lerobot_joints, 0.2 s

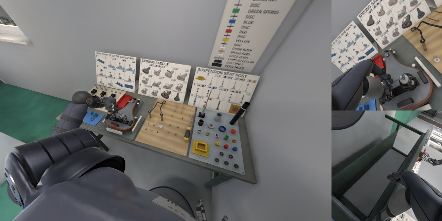R joints -50 12 -5 100 125 -31 135, 229 -163 702, 95 -2 -30, -5 98 -22, 96, tips 15 -12 123, 21 106 124, 4 106 125, -13 107 122, -28 104 102. L joints -31 37 50 119 50 -76 3, 333 543 929, 0 0 -100, -95 -30 0, 0, tips 15 -37 125, 24 -52 126, 6 -53 126, -10 -41 59, -22 -40 54. Torso joints 739. Head 32 49. Camera 117 41 1447, 56 35 -75, 52 -85 0
{"right_j1.pos": -50.1, "right_j2.pos": 11.9, "right_j3.pos": -5.0, "right_j4.pos": 99.8, "right_j5.pos": 125.1, "right_j6.pos": -31.1, "right_j7.pos": 134.8, "right_grip.pos": 100, "right_thumb_x.pos": 15.0, "right_thumb_y.pos": -12.1, "right_thumb_z.pos": 123.1, "right_index_x.pos": 21.1, "right_index_y.pos": 105.7, "right_index_z.pos": 124.2, "right_middle_x.pos": 4.0, "right_middle_y.pos": 106.3, "right_middle_z.pos": 125.3, "right_ring_x.pos": -12.5, "right_ring_y.pos": 106.7, "right_ring_z.pos": 121.6, "right_little_x.pos": -28.1, "right_little_y.pos": 104.4, "right_little_z.pos": 102.2, "left_j1.pos": -30.9, "left_j2.pos": 37.2, "left_j3.pos": 49.6, "left_j4.pos": 119.2, "left_j5.pos": 50.3, "left_j6.pos": -75.7, "left_j7.pos": 2.5, "left_grip.pos": 0, "left_thumb_x.pos": 15.1, "left_thumb_y.pos": -37.5, "left_thumb_z.pos": 124.5, "left_index_x.pos": 24.0, "left_index_y.pos": -52.0, "left_index_z.pos": 125.9, "left_middle_x.pos": 6.1, "left_middle_y.pos": -53.3, "left_middle_z.pos": 125.6, "left_ring_x.pos": -9.6, "left_ring_y.pos": -41.2, "left_ring_z.pos": 59.3, "left_little_x.pos": -21.5, "left_little_y.pos": -40.2, "left_little_z.pos": 54.1, "t1.pos": 738.6, "pan.pos": 31.6, "tilt.pos": 48.7}

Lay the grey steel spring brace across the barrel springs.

{"right_j1.pos": -50.1, "right_j2.pos": 12.0, "right_j3.pos": -5.0, "right_j4.pos": 99.8, "right_j5.pos": 125.1, "right_j6.pos": -31.1, "right_j7.pos": 134.8, "right_grip.pos": 100, "right_thumb_x.pos": 14.9, "right_thumb_y.pos": -12.0, "right_thumb_z.pos": 123.1, "right_index_x.pos": 21.1, "right_index_y.pos": 105.6, "right_index_z.pos": 124.2, "right_middle_x.pos": 3.9, "right_middle_y.pos": 106.3, "right_middle_z.pos": 125.3, "right_ring_x.pos": -12.6, "right_ring_y.pos": 106.7, "right_ring_z.pos": 121.6, "right_little_x.pos": -28.2, "right_little_y.pos": 104.3, "right_little_z.pos": 102.2, "left_j1.pos": -30.9, "left_j2.pos": 36.5, "left_j3.pos": 48.6, "left_j4.pos": 118.5, "left_j5.pos": 49.6, "left_j6.pos": -74.3, "left_j7.pos": 1.9, "left_grip.pos": 0, "left_thumb_x.pos": 15.3, "left_thumb_y.pos": -44.0, "left_thumb_z.pos": 122.3, "left_index_x.pos": 23.2, "left_index_y.pos": -48.8, "left_index_z.pos": 124.2, "left_middle_x.pos": 6.5, "left_middle_y.pos": -50.0, "left_middle_z.pos": 123.4, "left_ring_x.pos": -9.6, "left_ring_y.pos": -40.8, "left_ring_z.pos": 59.8, "left_little_x.pos": -21.1, "left_little_y.pos": -39.5, "left_little_z.pos": 54.8, "t1.pos": 738.6, "pan.pos": 31.6, "tilt.pos": 48.7}
